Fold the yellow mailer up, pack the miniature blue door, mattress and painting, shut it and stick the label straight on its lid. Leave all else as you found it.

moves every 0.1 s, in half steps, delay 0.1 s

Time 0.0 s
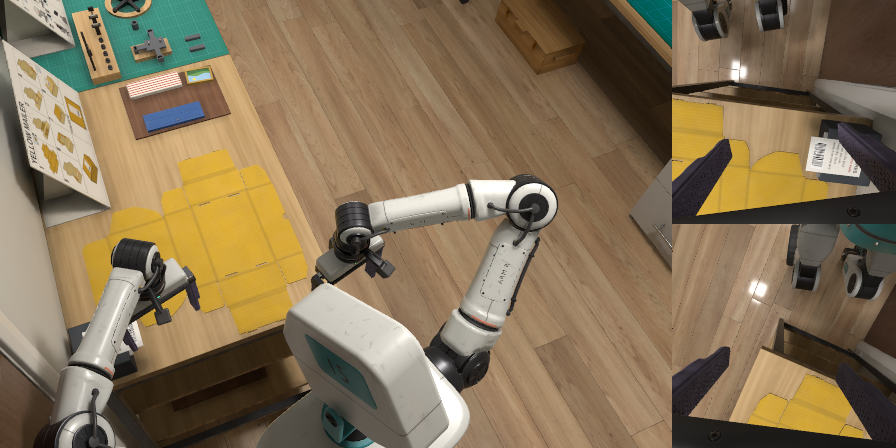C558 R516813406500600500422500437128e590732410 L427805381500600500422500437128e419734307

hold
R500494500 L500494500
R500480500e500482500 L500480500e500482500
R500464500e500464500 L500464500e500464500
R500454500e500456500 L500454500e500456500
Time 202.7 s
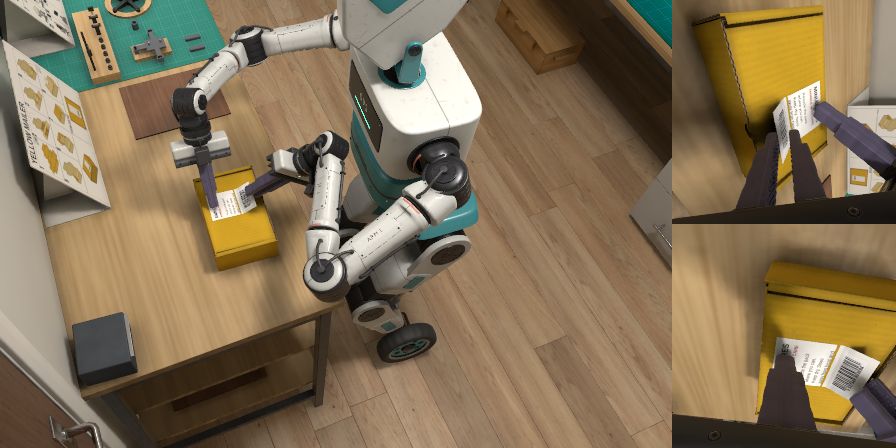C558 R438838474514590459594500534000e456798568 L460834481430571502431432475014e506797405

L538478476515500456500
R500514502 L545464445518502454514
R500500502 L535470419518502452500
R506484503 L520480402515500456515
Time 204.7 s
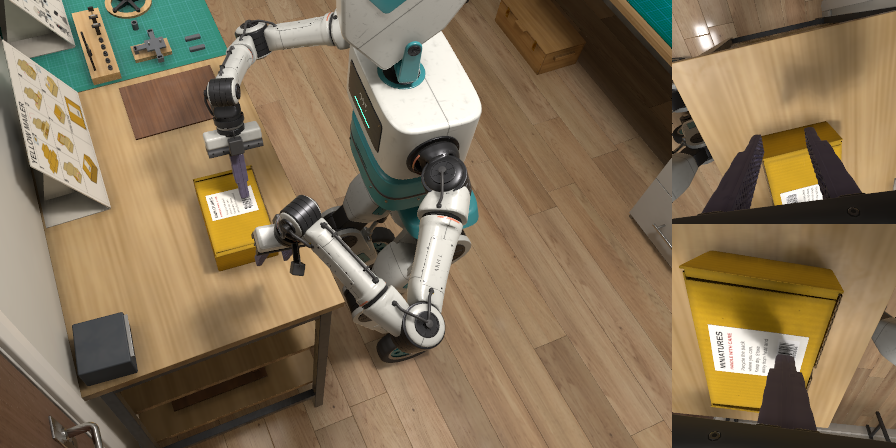C558 R457837481514591460594500533000e458801578 L476822429475595519407483466050e548785374

R500516500
R500514500
hold
hold
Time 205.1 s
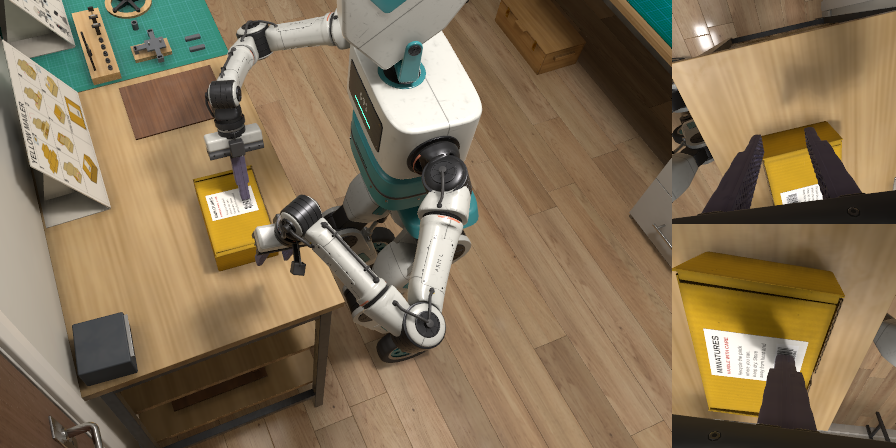C558 R457838481514590460594501533000e459802578 L476822430475595519407483466050e548785374

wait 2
R500496500
R500474502502500500515
R493440519
R483424542500498500530
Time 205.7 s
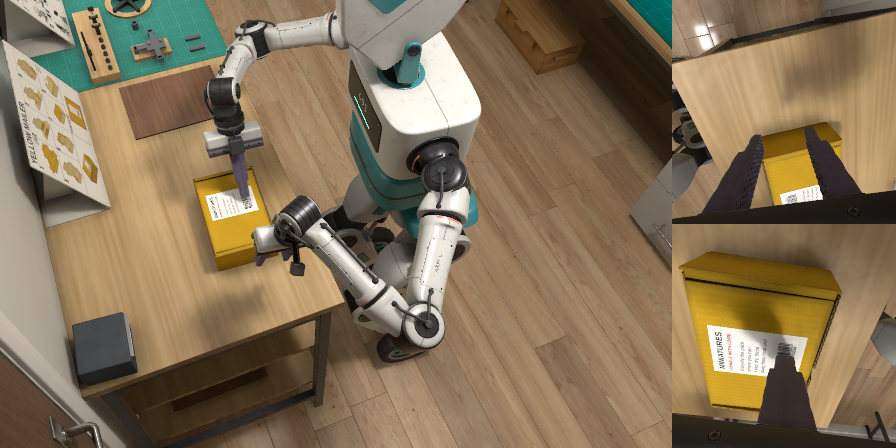C558 R456834482514591460594500534000e458801578 L476822429476595519407483466050e548785374

R470444572
R461470593500500498540
R459480603500500498540
R459482603500500500540
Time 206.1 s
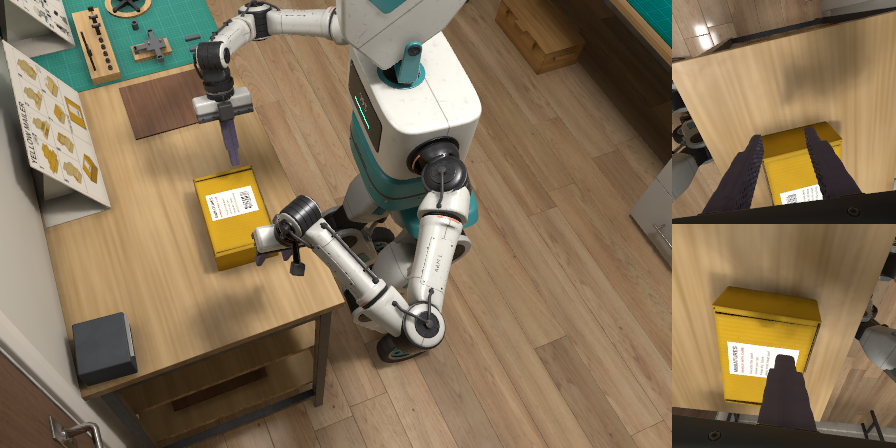C558 R450824496514591460594500534000e459795588 L476822429475595519407483466050e548785374

R459484603500500500540e531478572
R460484595500500500528e530476564
R474490559
R493498519502500500500
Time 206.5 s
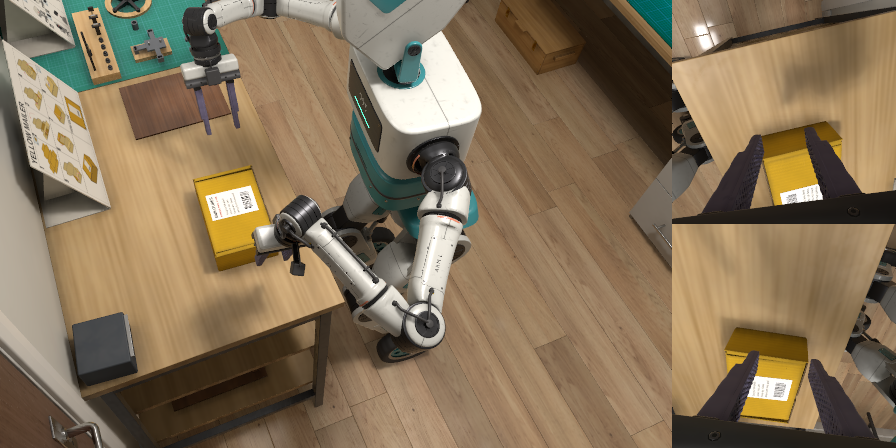C558 R441820520514590459594500533060e466790605 L476822430475595519407483466050e548785374

hold
hold
hold
hold
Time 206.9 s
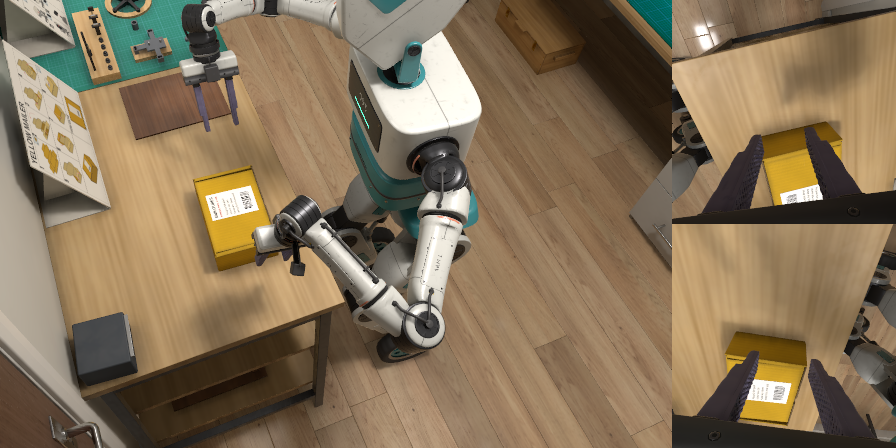C558 R441820521514591460594500534060e467790606 L476822429475595519407483466050e548785374

hold
hold
hold
hold
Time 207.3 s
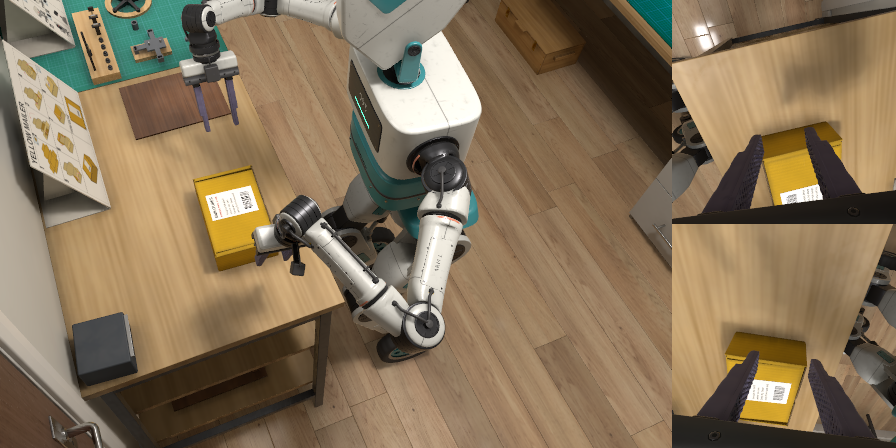C558 R441820521514591460594500534060e467790606 L476822429475595519407483466050e548785374

hold
hold
hold
hold
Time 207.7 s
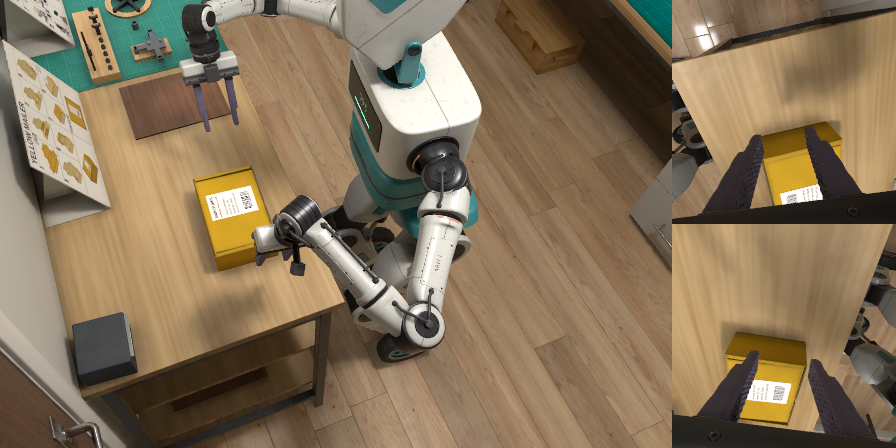C558 R441820521514591460594500534060e467790606 L476822429475595519407483466050e548785374

done
